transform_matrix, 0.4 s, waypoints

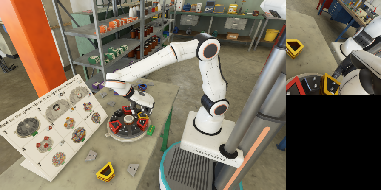R 423 186 53, 1 0 -100, -77 -64 -1, 29, tips 22 32 176, 21 99 178, 9 64 89, -15 61 79, -31 59 72. Base. Camera 166 790 660, 32 -75 -58, -92 -39 0
matrix: 0.640 -0.768 0.005 0.423 -0.768 -0.640 0.005 0.186 0.000 -0.007 -1.000 0.053; gripper: 0.029; thumb: 0.022 0.032 0.176; index: 0.021 0.099 0.178; middle: 0.009 0.064 0.089; ring: -0.015 0.061 0.079; little: -0.031 0.059 0.072
base: 0.000 0.000 0.000

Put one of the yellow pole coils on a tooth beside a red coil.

matrix: 0.620 -0.785 0.005 0.428 -0.785 -0.620 0.005 0.169 -0.001 -0.007 -1.000 0.095; gripper: 0.033; thumb: 0.021 0.029 0.177; index: 0.021 0.102 0.178; ring: -0.015 0.062 0.079; little: -0.030 0.059 0.072
